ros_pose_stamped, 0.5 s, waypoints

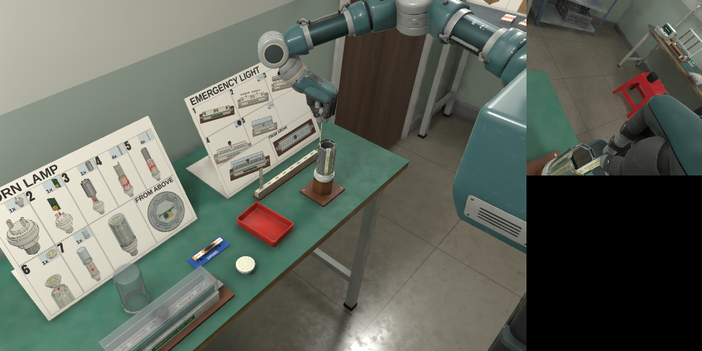R 518 -101 250, -9 -6 -99, -81 -58 11, 0, tips 16 41 125, 17 53 126, 6 45 64, -10 42 58, -22 41 52. Base. Camera -30 674 874, 53 -54 -66, -72 -70 0
pose: {position: {x: 0.5175, y: -0.1014, z: 0.2499}, orientation: {x: 0.889, y: -0.456, z: -0.027, w: 0.045}}
gripper: {position: 0.0000}
thumb: {thumb_x: 0.0159, thumb_y: 0.0414, thumb_z: 0.1248}
index: {index_x: 0.0172, index_y: 0.0532, index_z: 0.1261}
middle: {middle_x: 0.0061, middle_y: 0.0449, middle_z: 0.0644}
ring: {ring_x: -0.0103, ring_y: 0.0422, ring_z: 0.0575}
little: {little_x: -0.0217, little_y: 0.0410, little_z: 0.0523}
base: {forward: 0.0000, left: 0.0000, turn_left: 0.000}

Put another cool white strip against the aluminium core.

pose: {position: {x: 0.5176, y: -0.1019, z: 0.2275}, orientation: {x: 0.889, y: -0.456, z: -0.027, w: 0.045}}
thumb: {thumb_x: 0.0184, thumb_y: 0.0502, thumb_z: 0.1219}
index: {index_x: 0.0175, index_y: 0.0449, index_z: 0.1233}
middle: {middle_x: 0.0061, middle_y: 0.0450, middle_z: 0.0644}
ring: {ring_x: -0.0106, ring_y: 0.0417, ring_z: 0.0572}
little: {little_x: -0.0212, little_y: 0.0410, little_z: 0.0522}
